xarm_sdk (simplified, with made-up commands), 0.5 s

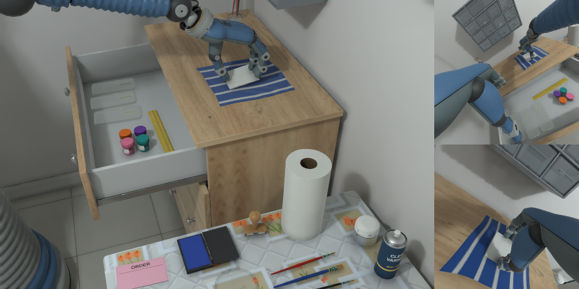R 1047 -105 989, 17 0 -99, 99 -1 17, 71, tips 27 27 198, 37 121 200, 7 126 200, -22 120 194. L 625 161 1184, 0 0 -100, -100 0 0, 154, tips 27 17 196, 37 -167 198, 7 -168 200, -22 -169 194. Camera 622 -1311 1731, 21 74 -63, 95 -30 -4
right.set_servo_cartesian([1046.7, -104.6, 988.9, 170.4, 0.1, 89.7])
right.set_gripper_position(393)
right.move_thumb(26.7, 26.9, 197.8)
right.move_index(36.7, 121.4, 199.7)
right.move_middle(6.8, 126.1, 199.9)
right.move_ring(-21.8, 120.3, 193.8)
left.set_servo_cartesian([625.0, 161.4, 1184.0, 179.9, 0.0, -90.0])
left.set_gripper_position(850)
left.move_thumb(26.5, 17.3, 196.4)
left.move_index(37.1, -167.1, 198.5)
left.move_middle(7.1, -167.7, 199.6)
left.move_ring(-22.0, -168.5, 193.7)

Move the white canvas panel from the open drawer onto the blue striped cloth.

right.set_servo_cartesian([1046.2, -105.2, 988.9, 170.4, 0.1, 89.7])
right.set_gripper_position(481)
right.move_thumb(26.6, 18.1, 197.8)
right.move_index(36.7, 130.3, 199.6)
right.move_middle(6.8, 130.9, 199.8)
right.move_ring(-21.8, 131.2, 193.8)
left.set_servo_cartesian([624.9, 161.7, 1184.0, 179.9, 0.1, -90.0])
